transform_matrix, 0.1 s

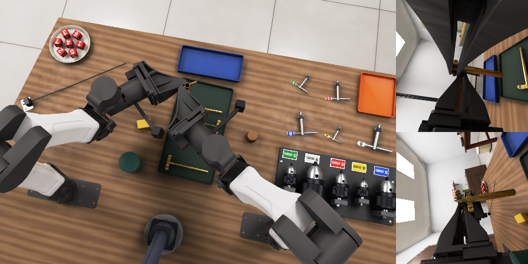R 348 10 178, 64 77 -4, -5 -2 -100, 8. L 371 17 159, 65 -76 -3, -7 -2 -100, 8. Camera 92 -77 943, 21 4 -98, 19 -98 0
right matrix: 0.771 -0.046 0.635 0.348 -0.637 -0.015 0.771 0.010 -0.026 -0.999 -0.041 0.178; gripper: 0.008
left matrix: -0.755 -0.071 0.652 0.371 -0.653 -0.015 -0.757 0.017 0.063 -0.997 -0.035 0.159; gripper: 0.008

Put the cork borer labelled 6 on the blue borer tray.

right matrix: 0.767 -0.046 0.639 0.348 -0.641 -0.015 0.768 0.010 -0.026 -0.999 -0.041 0.178; gripper: 0.000
left matrix: -0.756 -0.071 0.651 0.371 -0.651 -0.015 -0.759 0.017 0.064 -0.997 -0.035 0.159; gripper: 0.000
